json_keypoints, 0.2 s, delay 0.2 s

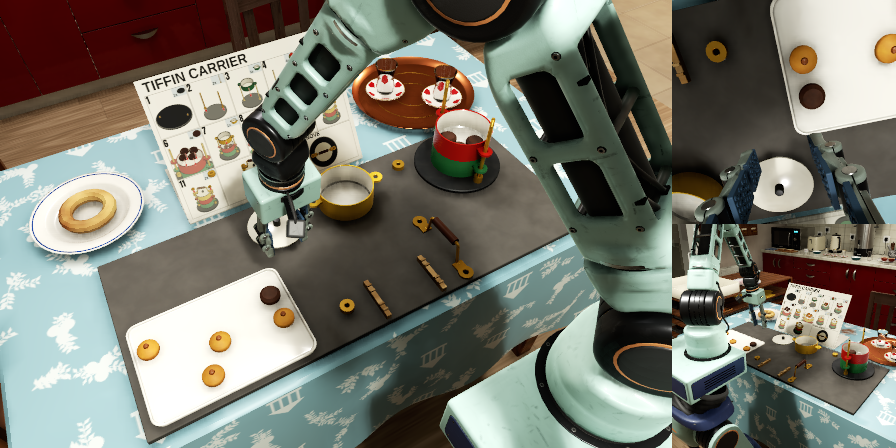R 481 199 159, 20 -1 -98, -5 100 -2, 49. Base. Camera -45 368 829, 58 -29 -76, -47 -88 -2
{"arm": {"points": [457.1, 200.5, 276.9, 482.5, 164.5, 160.0, 478.9, 233.7, 158.5]}, "base": [0.0, 0.0, 0.000]}

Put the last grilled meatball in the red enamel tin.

{"arm": {"points": [444.3, 243.0, 207.7, 471.4, 207.5, 91.1, 472.3, 276.9, 90.8]}, "base": [0.0, -0.1, 0.000]}
